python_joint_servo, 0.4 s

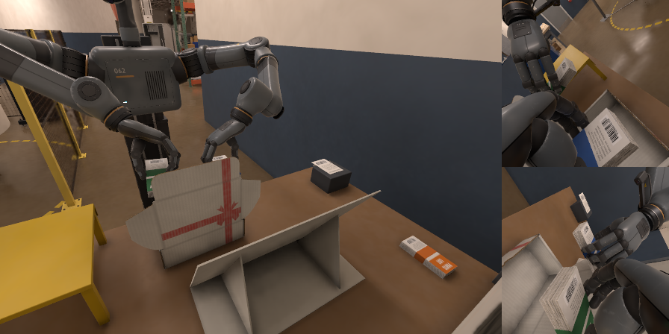R joints 107 71 -114 124 62 -19 4, 580 -64 256, 49 -7 -87, 14 99 0, 50, tips 17 13 124, 27 80 125, 6 77 124, -15 73 121. L joints 89 65 -102 84 -34 51 93, 582 114 228, 13 -2 -99, 8 100 -1, 52, tips 17 -11 124, 26 -79 125, 6 -80 124, -16 -80 121. Torso joints 673. Base. Camera 1132 -127 563, -74 46 -50, 52 86 2
right.servo_j([1.862, 1.236, -1.993, 2.156, 1.083, -0.332, 0.072])
right.gripper.move(0.050)
right.move_thumb(0.017, 0.013, 0.124)
right.move_index(0.027, 0.080, 0.125)
right.move_middle(0.006, 0.077, 0.124)
right.move_ring(-0.015, 0.073, 0.121)
left.servo_j([1.557, 1.140, -1.778, 1.458, -0.594, 0.894, 1.616])
left.gripper.move(0.052)
left.move_thumb(0.017, -0.011, 0.124)
left.move_index(0.026, -0.079, 0.125)
left.move_middle(0.006, -0.080, 0.124)
left.move_ring(-0.016, -0.080, 0.121)
torso.move(0.673)
base.move(0.000, 0.000, 0.000)

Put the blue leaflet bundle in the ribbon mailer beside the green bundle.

right.servo_j([1.528, 1.086, -1.872, 2.005, 0.738, -0.286, 0.180])
right.gripper.move(0.035)
right.move_thumb(0.019, 0.032, 0.121)
right.move_index(0.026, 0.067, 0.123)
right.move_middle(0.006, 0.072, 0.123)
left.servo_j([1.432, 1.149, -1.778, 1.423, -0.588, 0.831, 1.517])
left.gripper.move(0.037)
left.move_thumb(0.018, -0.032, 0.121)
left.move_index(0.025, -0.068, 0.123)
left.move_middle(0.006, -0.073, 0.123)
left.move_ring(-0.015, -0.077, 0.121)
